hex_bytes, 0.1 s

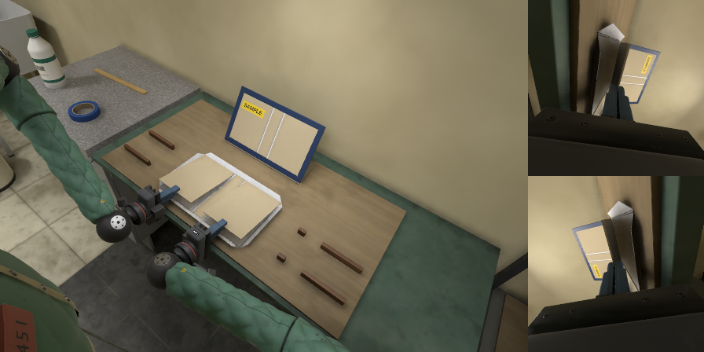R -67 765 498, 60 17 78, -10 99 -14, 1. L -226 763 617, 60 17 78, 10 -98 14, 1. Camera 812, 5 74 67, 100 -7 0

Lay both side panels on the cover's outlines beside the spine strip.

7FD7FE7FB800800800D4F8057F6800800800800D4F
